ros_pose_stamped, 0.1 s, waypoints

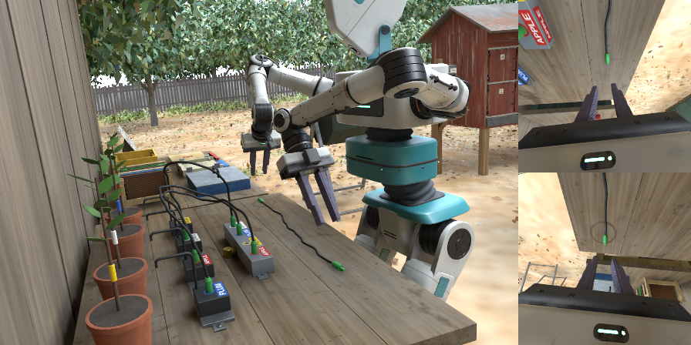R 360 -314 930, -11 -54 -83, 98 -20 0, 32. L 448 257 932, -1 56 -83, -100 -3 0, 32. Base. Camera 944 1036 1266, -39 -89 -23, -91 41 -9
right_pose: {position: {x: 0.3599, y: -0.3142, z: 0.9302}, orientation: {x: 0.740, y: 0.607, z: -0.223, w: 0.184}}
right_gripper: {position: 0.0319}
left_pose: {position: {x: 0.4478, y: 0.2573, z: 0.9320}, orientation: {x: -0.686, y: 0.666, z: 0.210, w: 0.206}}
left_gripper: {position: 0.0321}
base: {forward: 0.0000, left: 0.0000, turn_left: 0.000}

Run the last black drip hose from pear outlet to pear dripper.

right_pose: {position: {x: 0.3536, y: -0.3313, z: 0.8936}, orientation: {x: 0.706, y: 0.627, z: -0.247, w: 0.219}}
left_pose: {position: {x: 0.4345, y: 0.2526, z: 0.8940}, orientation: {x: -0.683, y: 0.666, z: 0.214, w: 0.208}}
base: {forward: -0.0002, left: 0.0000, turn_left: 0.000}
